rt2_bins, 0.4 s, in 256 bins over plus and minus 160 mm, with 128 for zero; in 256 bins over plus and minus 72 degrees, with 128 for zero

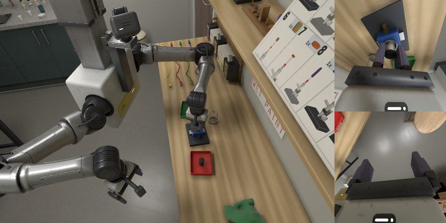R 288 -429 240, 13 9 -99, -19 -98 -11, 94. L 433 8 84, 0 0 -100, -99 12 0, 26. Base. Camera 579 -699 978, -26 62 -74, 95 29 -9

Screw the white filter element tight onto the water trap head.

0 128 128 128 128 128 128 0 128 128 128 128 128 126 134 128 128 128
